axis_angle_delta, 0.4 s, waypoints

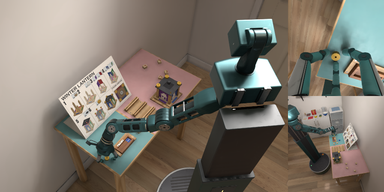R 116 541 16, 0 0 -100, 65 -76 0, 40, tips 0 -28 153, 24 14 153, -24 14 153. Base. Camera -639 432 1469, 62 -7 -78, -10 -99 1

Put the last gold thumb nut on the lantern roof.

position: 0.0 0.0 0.0; rotation: 0.95 0.06 -0.31 0.2; gripper: 2.9; thumb: 0.0 0.6 0.0; index: -0.4 -0.3 0.0; middle: 0.5 -0.3 0.0
base: 0.0 0.0 0.0
